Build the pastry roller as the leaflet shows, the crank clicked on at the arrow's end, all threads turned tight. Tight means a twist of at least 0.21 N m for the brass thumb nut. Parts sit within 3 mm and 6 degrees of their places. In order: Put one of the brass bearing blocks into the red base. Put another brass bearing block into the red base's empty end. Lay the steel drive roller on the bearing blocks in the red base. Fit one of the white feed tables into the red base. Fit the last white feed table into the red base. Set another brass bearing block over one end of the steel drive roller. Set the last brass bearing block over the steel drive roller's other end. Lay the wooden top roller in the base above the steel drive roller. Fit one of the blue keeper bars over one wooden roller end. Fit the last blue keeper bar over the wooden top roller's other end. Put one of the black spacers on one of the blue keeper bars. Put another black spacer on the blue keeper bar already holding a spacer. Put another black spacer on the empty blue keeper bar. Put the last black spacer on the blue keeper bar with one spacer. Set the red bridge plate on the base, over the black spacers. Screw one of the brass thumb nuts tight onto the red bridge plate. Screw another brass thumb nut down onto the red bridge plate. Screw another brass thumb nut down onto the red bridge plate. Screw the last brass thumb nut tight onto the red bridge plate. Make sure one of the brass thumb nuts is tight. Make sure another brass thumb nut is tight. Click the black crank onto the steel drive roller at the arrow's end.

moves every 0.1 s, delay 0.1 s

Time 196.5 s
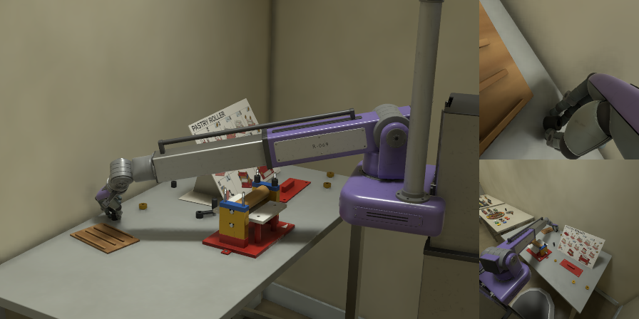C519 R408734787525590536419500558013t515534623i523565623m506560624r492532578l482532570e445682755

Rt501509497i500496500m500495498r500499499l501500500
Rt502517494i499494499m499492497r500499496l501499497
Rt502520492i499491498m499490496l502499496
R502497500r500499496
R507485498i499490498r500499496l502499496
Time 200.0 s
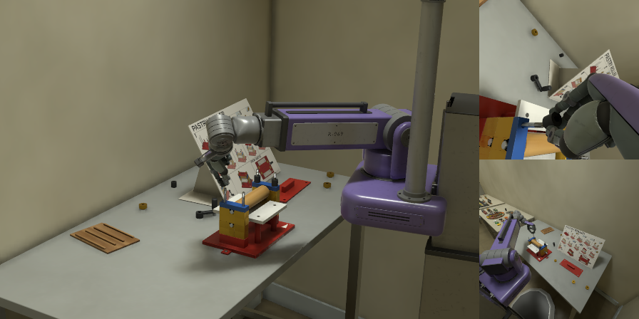C519 R494687742538590522451500587007t516538621i524565623m506555622r492528564l483531557e516642717

R490499491 B494488500
R489499490 B493487500
R489500490 B493486500
R491499490 B493486500
R490499491 B493487500
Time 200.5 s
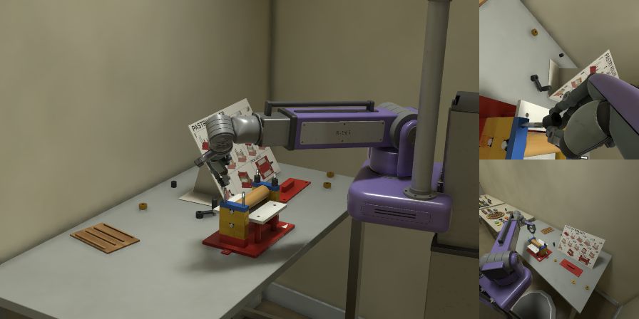C519 R494687742538590522451500587007t516537621i524565623m506555622r492528564l483531557e515642718

R491499492 B494488500
R493500493 B495490500
R494500495499500500500 B496492500
R496499497 B497495500
R498499498 B498497500
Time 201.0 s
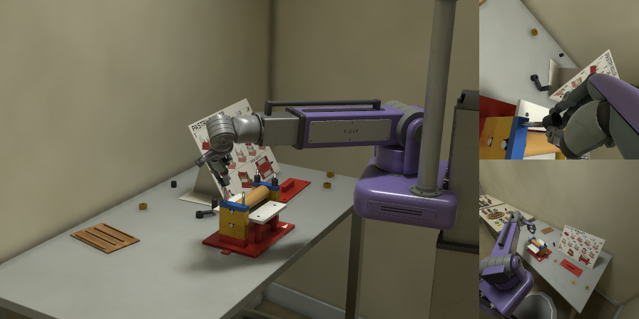C519 R495687742538590522451500587007t516537621i524565623m506555622r492528564l483531557e515642718

hold
hold
hold
R502497501498500505500
R504496502497500510500
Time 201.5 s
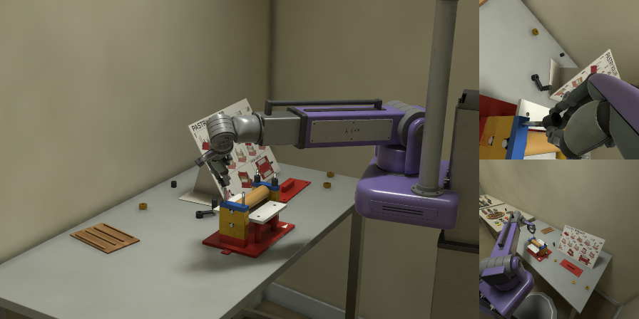C519 R495687742538590521451500587007t516537621i524565623m506555622r492528564l483531557e515642718

R506497502495500514500
R506499502495500515500
R506501502494500516500
R506501502495500515500
R504500502497500510500
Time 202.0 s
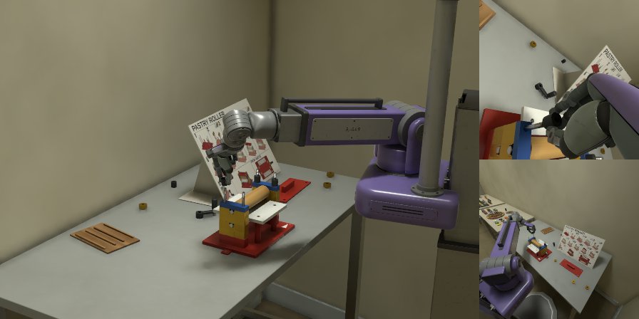C519 R496687742517598514451496587007t516537621i524565623m506555622r492528564l483531557e527641723

hold
hold
hold
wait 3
R501500502
hold
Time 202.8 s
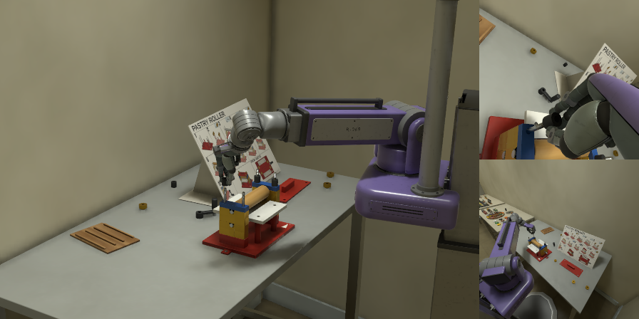C519 R496687742508599512452494587007t516537621i524565623m506555622r492528564l483531557e532641724

hold
hold
R501502500
R501504499
R500506499
R500509500
